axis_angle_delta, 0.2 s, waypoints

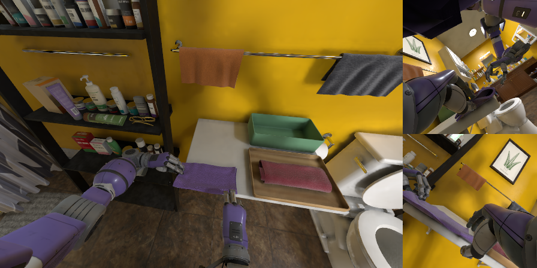R 351 -51 30, 69 0 -72, 72 1 69, 44, tips 15 17 124, 24 76 125, 6 77 125, -10 40 66. L 451 149 20, 0 -83 -56, 0 56 -83, 2, tips 15 -38 125, 24 -55 126, 7 -55 126, -10 -41 59. Base. Head 9 45. Camera 174 13 534, 70 11 -70, 16 -99 0

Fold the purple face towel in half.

right position: 0.0 0.0 0.0; gripper: 4.4; thumb: 0.0 0.0 0.0; ring: 0.0 0.0 0.0
left position: 0.0 -0.6 1.8; rotation: 1.00 0.04 -0.01 3.5; gripper: 0.0; thumb: 0.2 -1.8 -0.7; index: -0.2 0.9 -0.3; middle: -0.1 0.9 -0.4; ring: 0.0 -0.1 -0.1
base: 0.0 0.0 0.0
head: 0.1 0.0
